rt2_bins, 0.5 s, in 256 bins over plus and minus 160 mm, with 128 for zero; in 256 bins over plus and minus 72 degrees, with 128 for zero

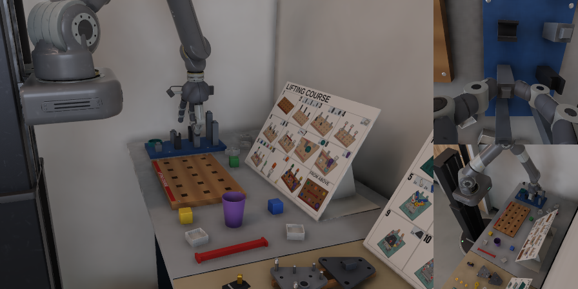R 447 349 886, 0 6 -100, 1 100 6, 15, tips 0 -20 174, 30 108 169, 0 18 176, -30 108 169. Base. Camera 91 -952 1282, 30 90 -32, 95 -32 -1

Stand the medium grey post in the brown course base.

0 127 108 152 128 128 128 255 128 128 128 128 119 132 128 128 128 128 119 132 128 128 128
